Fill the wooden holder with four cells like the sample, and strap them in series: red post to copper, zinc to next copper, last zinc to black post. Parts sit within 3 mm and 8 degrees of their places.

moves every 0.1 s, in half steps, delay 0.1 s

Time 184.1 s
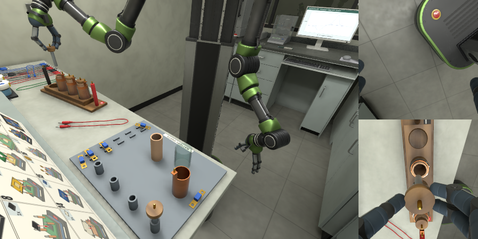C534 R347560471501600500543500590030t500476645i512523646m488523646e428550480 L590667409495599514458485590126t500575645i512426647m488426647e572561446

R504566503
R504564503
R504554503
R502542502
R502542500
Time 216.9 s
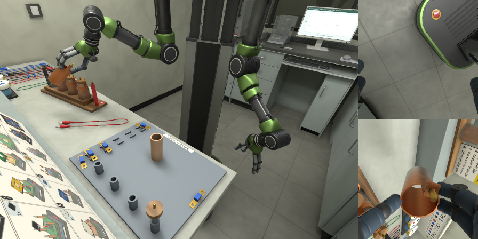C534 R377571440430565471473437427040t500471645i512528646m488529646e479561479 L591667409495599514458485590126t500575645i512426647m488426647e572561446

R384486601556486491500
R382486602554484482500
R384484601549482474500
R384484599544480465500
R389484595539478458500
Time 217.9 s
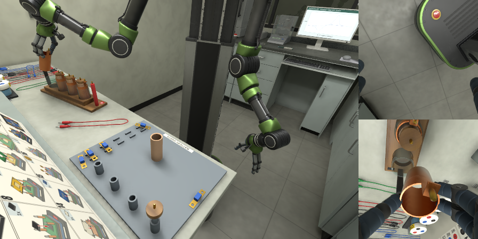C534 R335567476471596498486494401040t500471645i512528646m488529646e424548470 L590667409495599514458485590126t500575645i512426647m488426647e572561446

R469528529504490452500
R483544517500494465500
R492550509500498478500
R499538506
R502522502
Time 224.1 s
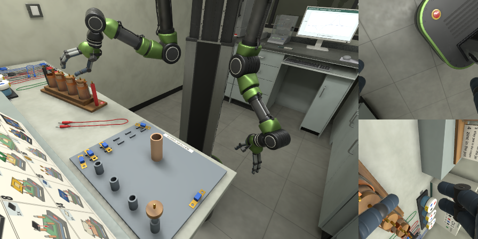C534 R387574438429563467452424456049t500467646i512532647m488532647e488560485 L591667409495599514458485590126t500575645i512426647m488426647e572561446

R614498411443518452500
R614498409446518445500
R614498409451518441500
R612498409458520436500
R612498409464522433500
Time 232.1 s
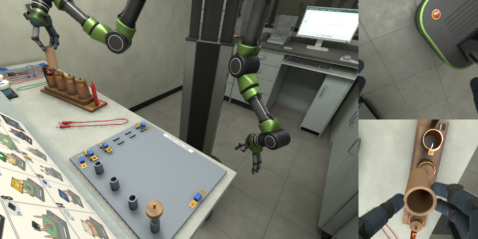C534 R346558469495600500525502597032t500476645i512524647m488525647e426549480 L590667409495599514458485590126t500575645i512426647m488426647e572561446

R425512565501516492500
R452526543
R478528523500506498500
R493520507
hold
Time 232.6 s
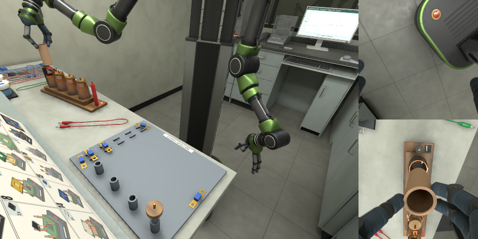C534 R331560481500600500535500594032t500476645i512524647m488525647e415541485 L590667409495599514458485590126t500575645i512426647m488426647e572561446

R502502500
hold
hold
hold
hold
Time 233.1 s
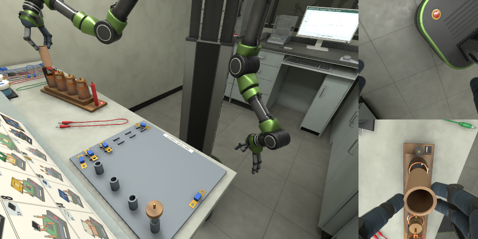C534 R331562481500600500535500594032t500476645i512524647m488525647e415541485 L590667409495599514458485590126t500575645i512426647m488426647e572561446

R506496501
hold
R506496501
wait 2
R500508498502500500500
R499520496504500499500
R499534496
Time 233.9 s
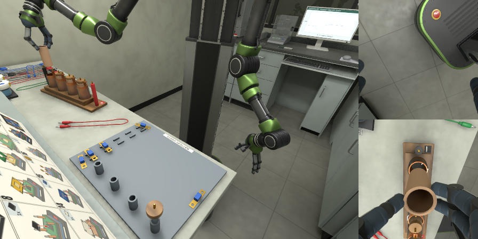C534 R331562481500600500535500594032t500476645i512524647m488525647e415541485 L590667409495599514458485590126t500575645i512426647m488426647e572561446

R500544498
R502562498
R502578500
R504592501
R504598503
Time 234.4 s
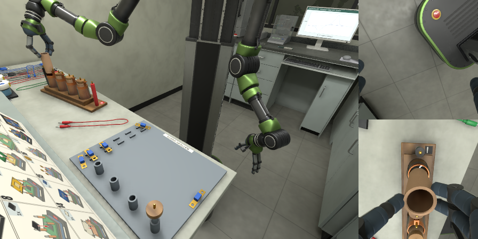C534 R331572480501600502535498594032t500476645i512524647m488525647e417543484 L590667409495599514458485590126t500575645i512426647m488426647e572561446

R504592501t500511497i500488496m500488496
R504582501
R504564501
R502546500
R502526502
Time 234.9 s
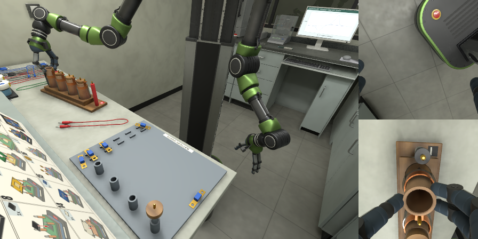C534 R331590480501600502535498594032t500475645i512523646m488524646e421546484 L590667409495599514458485590126t500575645i512426647m488426647e572561446

hold
hold
hold
hold
R502498500t500506499i500495499m500495499
R502500500t500501500i500500501m500500501
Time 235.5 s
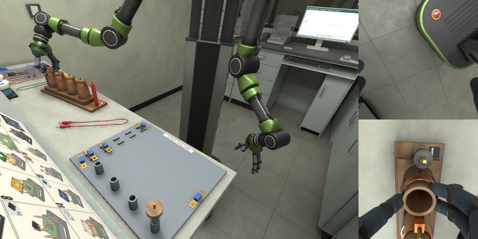C534 R331594480501600502535498594032t500475645i512523646m488524646e422546484 L591667409495599514458485590126t500575645i512426647m488426647e572561446

Rt500499500i500502500m500502500
Rt500498500i500503500m500503500
Rt500496499i500504499m500504499
Rt500493500i500508500m500507500
Ri500509500m500508500
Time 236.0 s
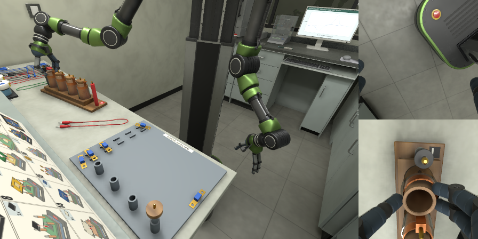C534 R331594480501600502535498594037t500472646i512525646m488527646e422546484 L591667409495599514458485590126t500575645i512426647m488426647e572561446

Rt500496500m500504500
Ri500502501
R504488501
R504472501i500499500
R510448491t500502500
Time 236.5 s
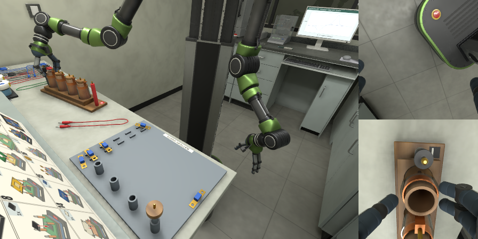C534 R331593480501600502535498594050t500466645i512533647m488533646e422546484 L591667409495599514458485590126t500575645i512426647m488426647e572561446

R522428477500498500500t500506499i500496499m500496500
R544424453500494500500t500502500i500498500m500499501
R569438428500492500500t500506499i500494500m500495500
R588460407500490500500t500498500i500500501m500500501
R596480394500490500500i500501500
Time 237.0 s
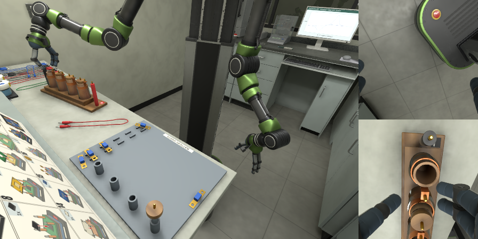C534 R337581473500600502532498595042t500471645i512529646m488530647e427549480 L590667409495599514458485590126t500575645i512426647m488426647e572561446

R601492391498490498500m500501500
R601498391498490498500
R601500391498490498500
R601500391498490500500
R601502391498488500500
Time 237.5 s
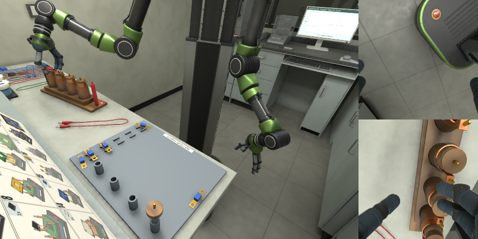C534 R355580453500600502526498596045t500468645i512531646m488531647e439555474 L591667409495599514458485590126t500575645i512426647m488426647e572561446

R603500391498488500500
R601500389498488500500
R601500391498490500500
R601502391498490498500
R601502391498490498500
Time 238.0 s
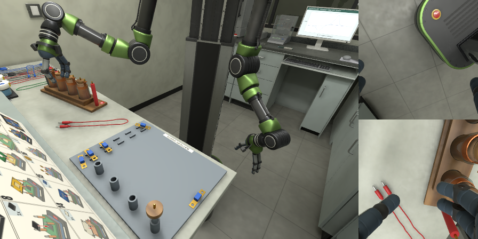C534 R376580428500600502518498598046t500468645i512531646m488531647e455559470 L591667409495599514458485590126t500575645i512426647m488426647e572561446

R601500391498488500500
R601500391498488500500
R601500391498488500500
R601500391498490500500
R601500391498490500500
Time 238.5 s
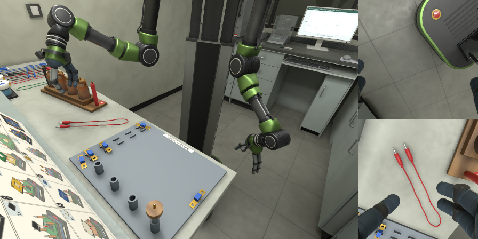C534 R394581408500600502511498599046t500468645i512531646m488531647e461560469 L591667409495599514458485590126t500575645i512426647m488426647e572561446

R601500391498490500500
R601500391498488500500
R601500391498488500500
R599500391498488500500
R599502391498490498500
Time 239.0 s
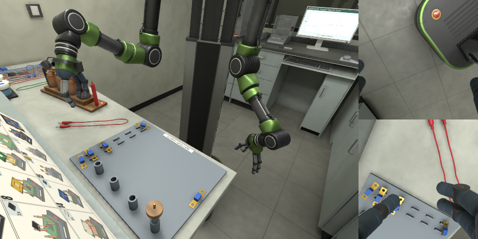C534 R413581386500600502504498600046t500468645i512531646m488531647e463560465 L591667409495599514458485590126t500575645i512426647m488426647e572561446

R599502391498490498500
R601500391498490498500
R601500391498488500500
R601500391498488500500
R601500391498488500500
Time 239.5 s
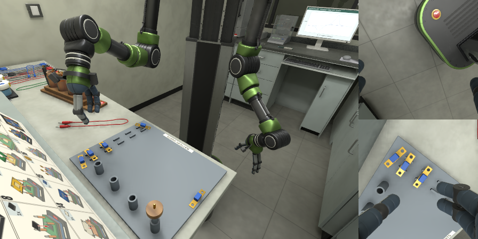C534 R433582364500600502497498600046t500468645i512531646m488531647e463558454 L591667409495599514458485590126t500575645i512426647m488426647e572561446

R599500391498490500500
R599500391498490500500
R599500391498490500500
R601500391498488500500
R601500391498488500500
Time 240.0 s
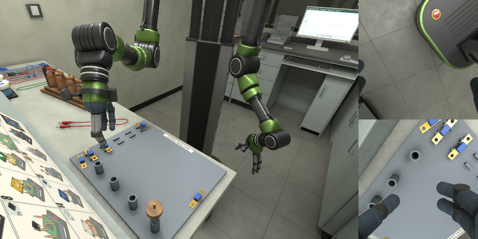C534 R454582339500600501488499599046t500468645i512531646m488531647e467552435 L591667409495599514458485590126t500575645i512426647m488426647e572561446

R599500393498488500500
R599498393498490500500
R599498393498490500500
R599498393498490500500
R594504398498490500500
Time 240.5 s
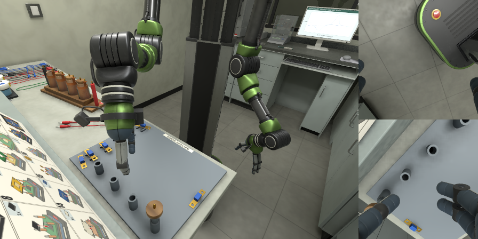C534 R472582319500600501482499598046t500468645i512531646m488531647e471543421 L591667409495599514458485590126t500575645i512426647m488426647e572561446

R584510406496490499500
R567520428496492499500
R542528454
R522528477
hold
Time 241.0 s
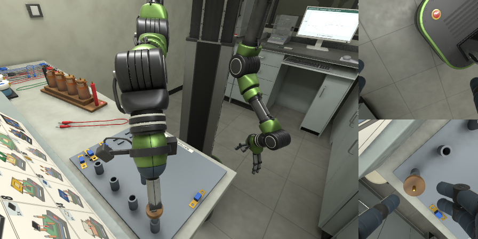C534 R488586301500600501475499597046t500468645i512531646m488531647e478527404 L591667409495599514458485590126t500575645i512426647m488426647e572561446

hold
R500502502
hold
hold
R497510504
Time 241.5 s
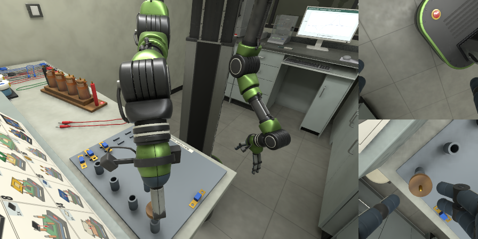C534 R489588300500600500475500597046t500468645i512531646m488531647e478527404 L591667409495599514458485590126t500575645i512426647m488426647e572561446

R497522506
R495538505
R497546506t500503500i500496500m500496500
R497546504t500504500i500495500m500495500
R499536504m500495500
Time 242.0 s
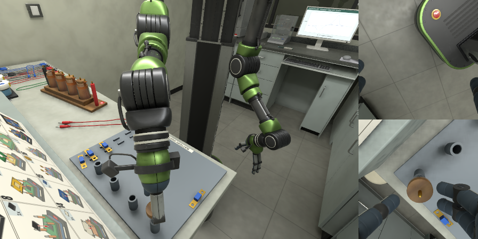C534 R489594300500600500475500597043t500469645i512529646m488529647e478526403 L591667409495599514458485590126t500575645i512426647m488426647e572561446

R500522502t500504500i500495500m500495500
Rt500504500i500495500m500495500
Rm500495500
Rt500504501i500500501m500499500
Rt500501500i500498500m500498500
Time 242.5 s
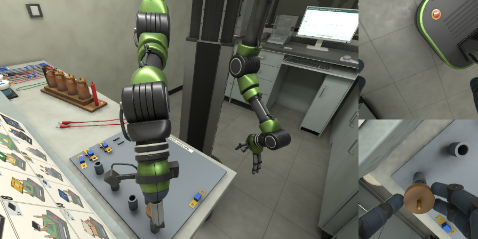C534 R489598300500600500475500597033t500475645i512524647m488524647e478525402 L591667409495599514458485590126t500575645i512426647m488426647e572561446

Rt500506498i500494498m500494498
Rt500510496i500490497m500490497
R497498504t500511496i500489497m500489497
R495498503t500511497i500489497m500489497
hold
hold
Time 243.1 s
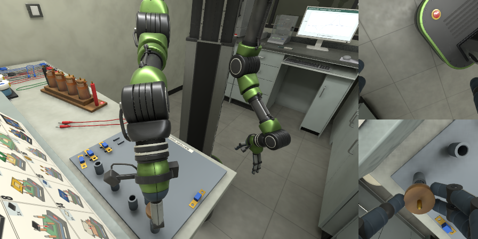C534 R488598300500600500475500597030t500476645i512523646m488523646e478525403 L591667409495599514458485590126t500575645i512426647m488426647e572561446

R497498504
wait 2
R497480504
R497460504
R499424504
R497402506
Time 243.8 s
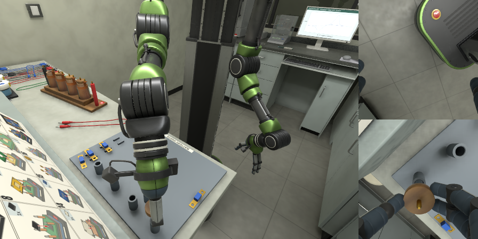C534 R488593301500600500475500597030t500476645i512523646m488523646e478527404 L591667409495599514458485590126t500575645i512426647m488426647e572561446

R487396518
R472408536500502500500
R445436562502504500500
R423460587502508500500
R408476604502508500500
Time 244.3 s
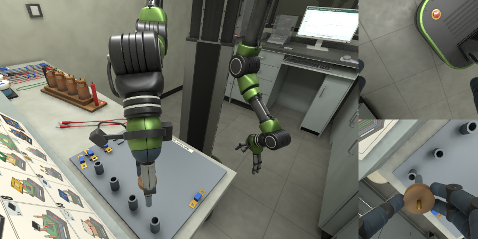C534 R482577308500600500477500597030t500476645i512523646m488523646e475535411 L591667409495599514458485590126t500575645i512426647m488426647e572561446

R402484614500510500500
R400486617500510500500
R400488617502510500500
R400488617502510500500
R400488615502510498500
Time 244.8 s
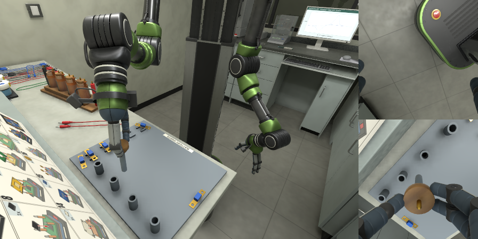C534 R464575328500600499483501599030t500476645i512523646m488523646e469546425 L591667409495599514458485590126t500575645i512426647m488426647e572561446

R400488615502510500500
R400488615502508500500
R400488615502508500500
R400488615502508500500
R400486615502510500500
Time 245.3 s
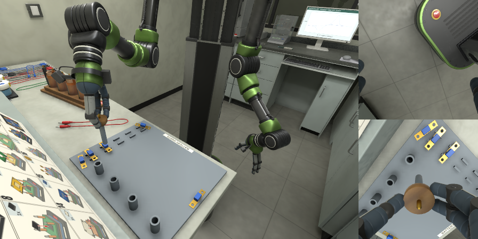C534 R445573350500600500489500599030t500476645i512523646m488523646e464554441 L591667409495599514458485590126t500575645i512426647m488426647e572561446

R400486615502510500500
R400486615500510500500
R402488616500510500500
R402488616502510500500
R402488614502510500500
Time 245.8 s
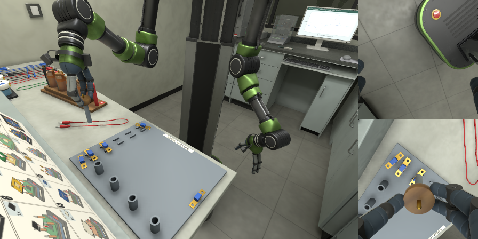C534 R423570375501600500497500600030t500476645i512523646m488523646e461558456 L591667409495599514458485590126t500575645i512426647m488426647e572561446

R402486614502510500500
R402486614502510500500
R402486616502508502500
R402488616502508502500
R402486616500508502500
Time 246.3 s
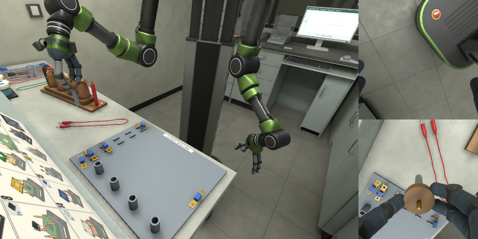C534 R403568398500600500503500600030t500476645i512523646m488523646e458559463 L591667409495599514458485590126t500575645i512426647m488426647e572561446

R402486614500510500500
R402486614502510500500
R402488614502510500500
R402486614502510500500
R402486616502510500500
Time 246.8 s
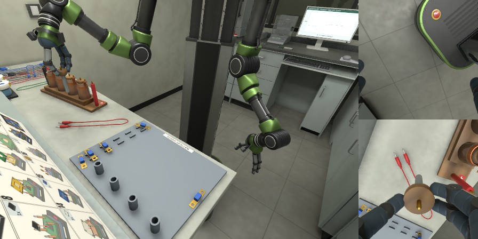C534 R384565420501600500510500600030t500476645i512523646m488523646e450558466 L591667409495599514458485590126t500575645i512426647m488426647e572561446

R402486616502510500500
R402486616502510502500
R404486614500510502500
R404486614500510502500
R404486614500508500500
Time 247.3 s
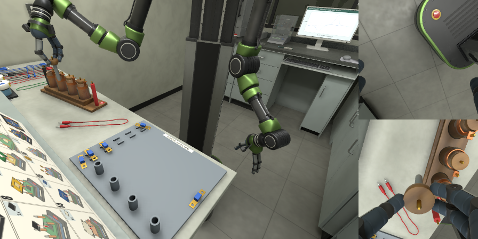C534 R364563442500600500516500599030t500476645i512523646m488523646e438554471 L591667409495599514458485590126t500575645i512426647m488426647e572561446

R404484616502508500500
R404484616502510500500
R404484616502510502500
R404488614502510502500
R407492612500510502500
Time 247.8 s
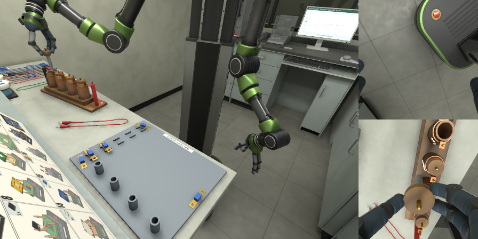C534 R346561463501600500522499598030t500476645i512523646m488523646e426549477 L590667409495599514458485590126t500575645i512426647m488426647e572561446

R417510600
R431528584500506500500
R454540557502504502500
R476542533502504502500
R491530515
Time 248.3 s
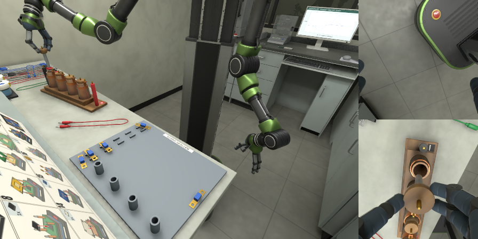C534 R331566481501600500527499596030t500476645i512523646m488523646e415541485 L590667409495599514458485590126t500575645i512426647m488426647e572561446

hold
hold
hold
hold
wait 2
R504496499
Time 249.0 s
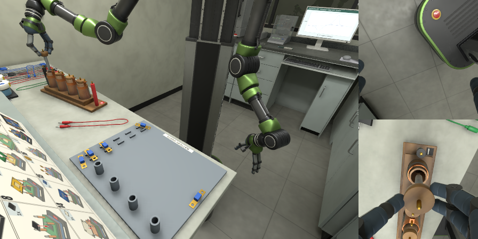C534 R330568481500600501527499596030t500476645i512523646m488523646e416541485 L590667409495599514458485590126t500575645i512426647m488426647e572561446

R507494497
hold
hold
hold
hold
R504516501
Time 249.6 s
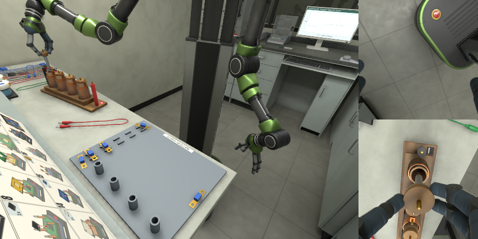C534 R331568481500600501527499596030t500476645i512523646m488523646e416542485 L590667409495599514458485590126t500575645i512426647m488426647e572561446

R504532501
R504544501
R502546502
R502556502500500502500
R504568503
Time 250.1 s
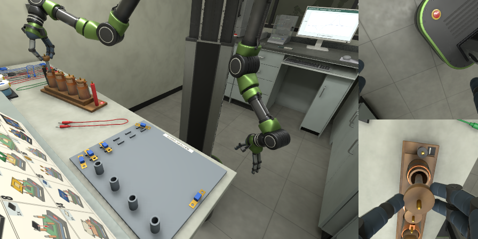C534 R331575481500600501527499596030t500476645i512523646m488523646e417543485 L590667409495599514458485590126t500575645i512426647m488426647e572561446

R504572501
R504568501
R502554500
R504540501
R502522500
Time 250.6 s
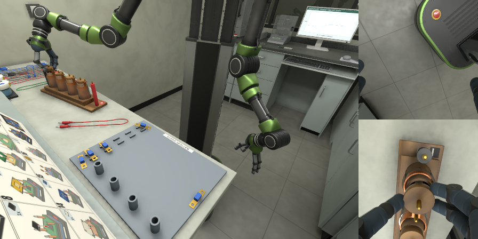C534 R331589481500600501527500596030t500476645i512523646m488523646e421545484 L590667409495599514458485590126t500575645i512426647m488426647e572561446

hold
hold
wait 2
R502498500t500506499i500495499m500495499
Rt500499500i500499500m500499500
R502500500t500499500i500502500m500502500
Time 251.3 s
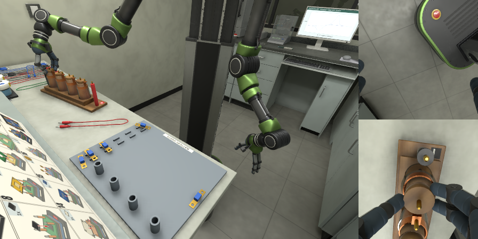C534 R331591481499600501527500596031t500475645i512523647m488523647e421545484 L590667409495599514458485590126t500575645i512426647m488426647e572561446

Rt500497500i500503500m500503500
Rt500497500i500504500m500504500
Rt500494500i500507500m500507500
Rt500496500i500505500
Rt500497500m500504500
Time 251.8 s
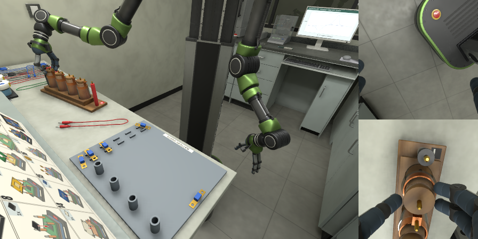C534 R331591481499600501527500596042t500470645i512529647m488528647e421545484 L591667409495599514458485590126t500575645i512426647m488426647e572561446

hold
R504488503
R504470503
R507444497t500508500i500495500m500491500
R514416490500498500500t500510500m500490500
R532406475500494500500t500504500i500495500m500495500
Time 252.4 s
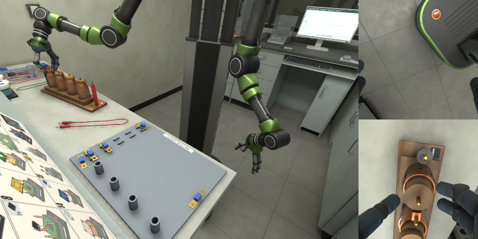C534 R331586480499600501527500596039t500472645i512529647m488528647e421545484 L590667409495599514458485590126t500575645i512426647m488426647e572561446

R558412455500490500500t500504500i500495500m500495500
R582434434500486498500i500495500
R600460419500482498500i500499499m500498499
R610484411500480498500t500506498i500496498m500494498
R615504407498480498500t500502500i500498500m500498500
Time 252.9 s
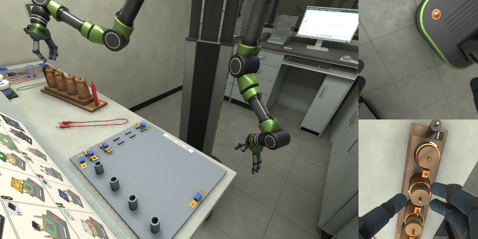C534 R344572470499600501519499598027t500478645i512523646m488521646e429550479 L591667409495599514458485590126t500575645i512426647m488426647e572561446

R615512405498480500500t500506498i500494499m500495499
R615518405498480498500t500508497i500492498m500493498
R615518405500478500500t500498501i500500501m500502501
R615520405500478498500t500495502
R615520407500478500500
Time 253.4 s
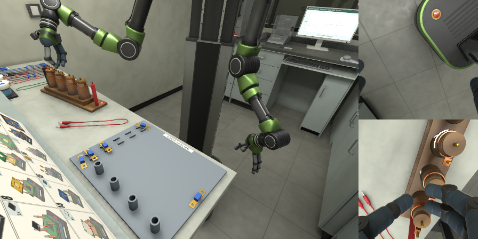C534 R364575452499600501507499600014t500485643i512516645m488515645e443556475 L591667409495599514458485590126t500575645i512426647m488426647e572561446

R615518407498480498500
R617518408498480500500
R617518408498480498500m500501500
R615520407498480500500
R615520407498480498500
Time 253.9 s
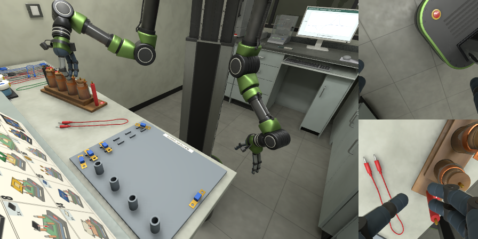C534 R388579431499600501491499600024t500479645i512520647m488520647e462561473 L591667409495599514458485590126t500575645i512426647m488426647e572561446

R615520405498480500500
R615520405498478500500
R615520407498478500500
R613520407498478498500
R613520407498480498500
